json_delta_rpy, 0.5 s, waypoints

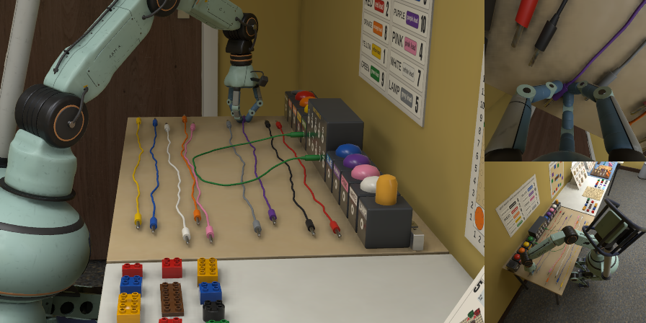R 555 237 753, 3 -2 -100, -97 26 -4, 7, tips 0 -13 145, 8 8 143, -4 8 141. Base. Camera -371 -1710 1292, 41 86 -29, 90 -43 1

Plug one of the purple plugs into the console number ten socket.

{"arm": {"position": {"x": -3.8, "y": -10.0, "z": 12.0}, "rotation": {"roll": -0.1, "pitch": 0.3, "yaw": 0.0}, "grip": 0.16, "thumb": {"thumb_x": 0.0, "thumb_y": 28.9, "thumb_z": -19.6}, "index": {"index_x": -27.6, "index_y": -20.1, "index_z": -25.7}, "middle": {"middle_x": 22.3, "middle_y": -19.3, "middle_z": -21.8}}, "base": {"forward": -0.1, "left": 0.0, "turn_left": 0.0}}
